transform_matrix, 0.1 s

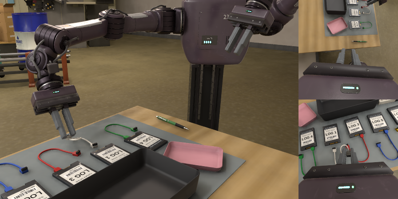R 701 -473 902, 51 43 -75, 65 -76 0, 13. L 538 -32 1093, 28 -46 -84, -75 -66 11, 20. Camera 1346 -236 1222, -94 -4 -33, -4 100 0
right matrix: 0.570 0.646 0.507 0.701 0.481 -0.763 0.432 -0.473 0.666 -0.002 -0.746 0.902; gripper: 0.013
left matrix: 0.602 -0.746 0.285 0.538 -0.594 -0.657 -0.464 -0.032 0.533 0.110 -0.839 1.093; gripper: 0.020

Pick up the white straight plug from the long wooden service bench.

right matrix: 0.571 0.647 0.506 0.701 0.481 -0.762 0.433 -0.473 0.666 -0.004 -0.746 0.940; gripper: 0.000
